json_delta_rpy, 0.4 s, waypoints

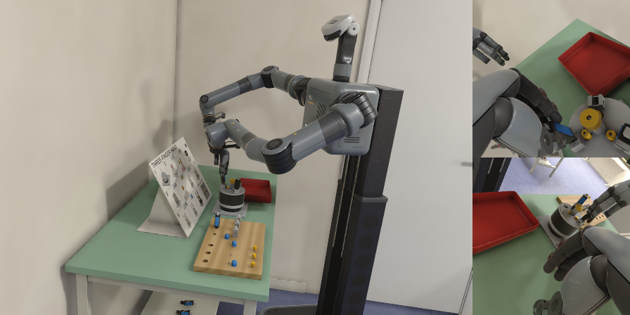R 428 -478 170, -1 0 -100, -18 98 0, 36, tips 17 20 123, 26 73 125, 6 73 124, -13 40 66. L 433 -164 163, -5 -2 -100, 29 96 -3, 12, tips 17 -32 124, 25 -60 125, 6 -60 124, -14 -43 56. Base. Camera 692 1313 679, -20 -94 -29, -98 18 8

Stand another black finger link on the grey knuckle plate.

{"right": {"position": {"x": 0.0, "y": -0.2, "z": -0.1}, "thumb": {"thumb_x": 0.1, "thumb_y": 0.1, "thumb_z": 0.0}, "index": {"index_x": -0.1, "index_y": 0.0, "index_z": 0.0}, "middle": {"middle_x": 0.0, "middle_y": -0.1, "middle_z": 0.0}, "ring": {"ring_x": -0.2, "ring_y": 0.1, "ring_z": -0.3}}, "left": {"position": {"x": -0.6, "y": -0.7, "z": -7.9}, "grip": 0.00, "thumb": {"thumb_x": 2.9, "thumb_y": -19.7, "thumb_z": -6.3}, "index": {"index_x": -1.0, "index_y": 13.0, "index_z": -4.8}, "middle": {"middle_x": 0.0, "middle_y": 7.4, "middle_z": -3.4}, "ring": {"ring_x": 0.1, "ring_y": -0.1, "ring_z": 0.0}}}
